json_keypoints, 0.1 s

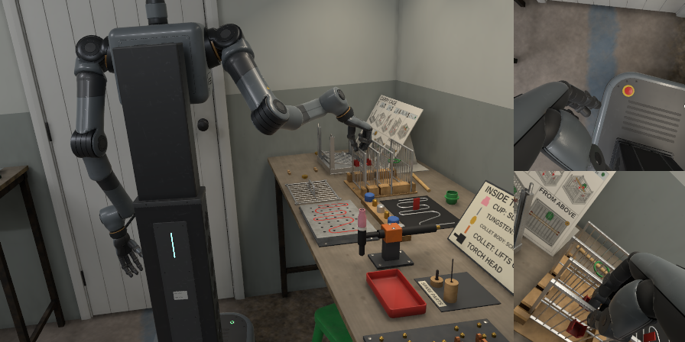R 176 -663 989, 1 1 -100, 12 -99 0, 0, tips 16 36 123, 24 53 124, 6 52 125, -13 41 61. L 70 200 611, -40 -65 -65, -47 -47 75, 96, tips 17 13 122, 29 -106 123, 6 -107 125, -18 -107 121. Base. Camera -1341 -319 1440, 95 3 -32, 1 -100 -7
{"right": {"points": [175.3, -663.7, 1109.0, 174.7, -653.0, 989.1, 177.2, -672.9, 989.0], "thumb": [16.5, 36.0, 123.1], "index": [24.0, 52.6, 124.2], "middle": [5.6, 52.4, 125.0], "ring": [-13.3, 40.7, 61.0]}, "left": {"points": [117.6, 277.2, 689.4, 42.9, 172.5, 654.6, 96.9, 227.1, 567.6], "thumb": [16.9, 12.7, 121.9], "index": [29.1, -106.1, 123.5], "middle": [5.6, -107.0, 124.6], "ring": [-18.0, -107.0, 121.0]}, "base": [0.0, 0.0, 0.000]}

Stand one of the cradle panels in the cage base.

{"right": {"points": [174.9, -664.8, 1127.8, 174.5, -654.1, 1007.9, 176.9, -674.0, 1007.8], "thumb": [20.8, 64.6, 110.1], "index": [23.0, 38.9, 118.1], "middle": [5.6, 36.7, 116.5], "ring": [-13.2, 40.7, 58.8]}, "left": {"points": [117.6, 277.3, 689.5, 42.9, 172.6, 654.7, 96.9, 227.2, 567.7], "middle": [5.6, -106.9, 124.6]}, "base": [-0.1, 0.0, 0.000]}
